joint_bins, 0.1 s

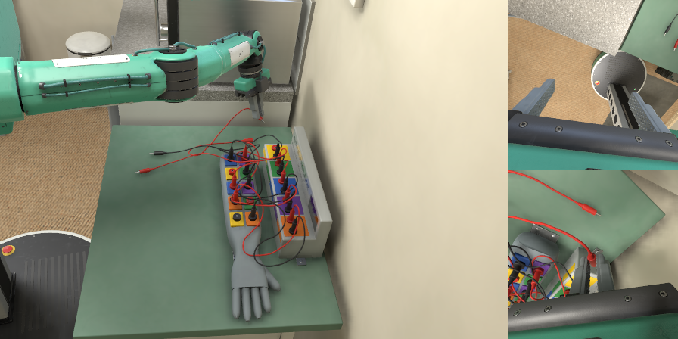R joints 88 -4 -106 47 81 -82 -70, 753 13 128, 18 -26 -95, 83 56 1, 11. L joints 117 77 -79 137 -57 110 -113, 321 329 411, 0 0 -100, 0 -100 0, 110. Torso joints 674. Camera 332 -1048 931, 28 69 -67, 95 -29 10

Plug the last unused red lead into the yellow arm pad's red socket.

129 128 133 124 133 124 134 0 128 128 128 128 128 128 128 255 128
